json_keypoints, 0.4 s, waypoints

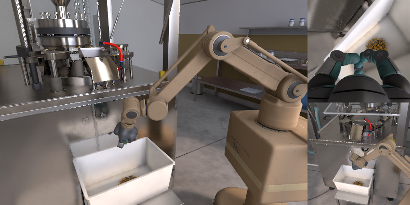R 731 -54 750, 21 -37 -90, -62 66 -42, 4, tips 0 -9 108, 12 7 110, -12 7 110. Camera 652 754 1236, -7 -94 -34, -100 8 0
{"arm": {"points": [705.0, -9.2, 858.8, 738.1, -61.4, 755.3, 723.2, -45.7, 745.3], "thumb": [0.0, -9.0, 107.9], "index": [12.3, 7.1, 110.5], "middle": [-11.9, 6.9, 110.5]}}

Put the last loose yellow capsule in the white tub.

{"arm": {"points": [723.7, 18.1, 773.1, 762.7, -19.1, 665.3, 747.3, -6.7, 657.6], "thumb": [0.0, -9.4, 108.0], "index": [11.4, 6.7, 109.1], "middle": [-10.4, 5.7, 109.5]}}
